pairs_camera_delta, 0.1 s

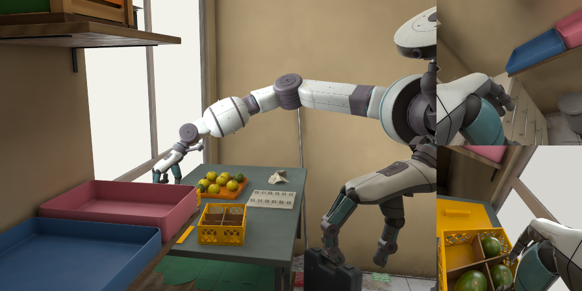R -206 188 1625, 0 98 17, -87 9 -48, 34, tips 22 20 153, 22 94 155, 9 56 79. L 227 172 659, -18 97 15, 97 15 21, 59, tips 21 -18 154, 34 -97 155, 9 -98 155. Base. Camera 574, -2 -98 -19

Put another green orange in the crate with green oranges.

R: position x=+0 y=-25 z=-3 rotation rx=+0.0 ry=+1.2 rz=+0.3 grip=+1 thumb thumb_x=+0 thumb_y=+0 thumb_z=+0 index index_x=+0 index_y=+0 index_z=+0 middle middle_x=+0 middle_y=+0 middle_z=+3 | L: position x=+0 y=+0 z=+0 grip=+1 thumb thumb_x=+0 thumb_y=+0 thumb_z=+0 index index_x=+0 index_y=-1 index_z=+0
